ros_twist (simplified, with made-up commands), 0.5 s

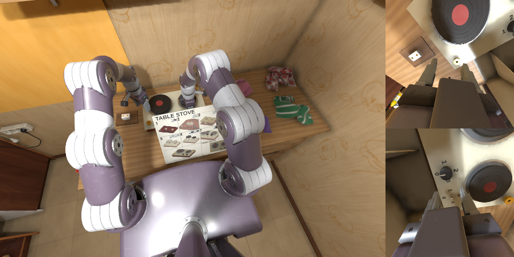R 506 -113 116, -1 -1 -100, 100 0 -1, 50. L 547 135 167, 1 0 -100, -71 -70 -1, 60. Base. Camera 7 -15 824, 46 -11 -88, -23 -97 0

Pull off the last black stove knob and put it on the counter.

right_twist: {linear: {x: -0.003, y: 0.065, z: -0.016}, angular: {x: 0.00, y: 0.00, z: 0.00}}
right_gripper: {position: 0.050}
left_twist: {linear: {x: 0.000, y: 0.001, z: 0.000}, angular: {x: 0.00, y: 0.00, z: 0.00}}
left_gripper: {position: 0.060}
cmd_vel: {linear: {x: 0.000, y: 0.000}, angular: {z: 0.000}}
